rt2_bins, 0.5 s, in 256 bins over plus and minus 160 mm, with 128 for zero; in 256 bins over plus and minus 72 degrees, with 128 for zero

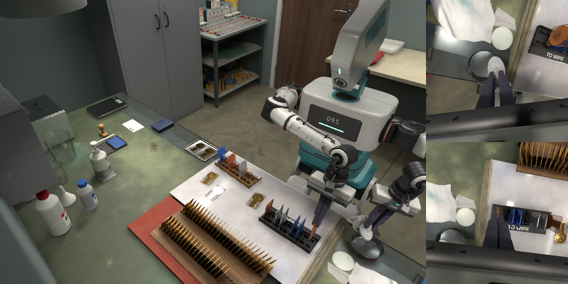R 471 137 138, 21 -2 -98, 0 -100 2, 1. L 343 269 110, 6 -20 -98, 39 -90 20, 10. Base. Camera 1140 313 942, -57 -55 -60, -68 73 -3

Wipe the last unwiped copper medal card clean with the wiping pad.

0 128 83 185 136 128 131 255 173 77 178 80 108 119 255 128 128 128
